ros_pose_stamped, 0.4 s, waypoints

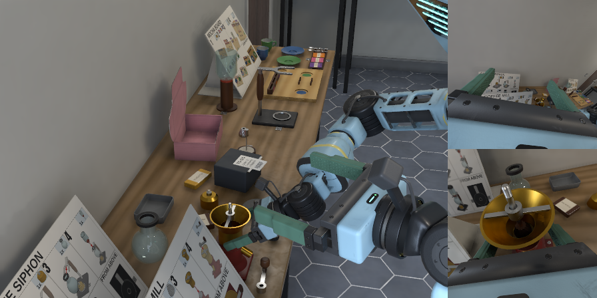R 575 -148 907, 85 7 -52, 9 -100 1, 90. L 380 362 1401, 89 -46 -7, -44 -88 16, 110. Base. Camera 324 950 1792, 21 -84 -50, -97 -23 -2
right_pose: {position: {x: 0.5747, y: -0.1481, z: 0.9068}, orientation: {x: -0.872, y: -0.042, z: -0.488, w: 0.017}}
right_gripper: {position: 0.0897}
left_pose: {position: {x: 0.3800, y: 0.3617, z: 1.4006}, orientation: {x: 0.722, y: -0.117, z: 0.648, w: 0.213}}
left_gripper: {position: 0.1100}
base: {forward: 0.0000, left: 0.0000, turn_left: 0.000}

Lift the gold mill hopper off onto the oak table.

right_pose: {position: {x: 0.5741, y: -0.1481, z: 0.9068}, orientation: {x: -0.872, y: -0.043, z: -0.488, w: 0.017}}
right_gripper: {position: 0.0521}
left_pose: {position: {x: 0.3804, y: 0.3618, z: 1.4003}, orientation: {x: 0.722, y: -0.115, z: 0.648, w: 0.212}}
base: {forward: 0.0001, left: 0.0005, turn_left: 0.000}
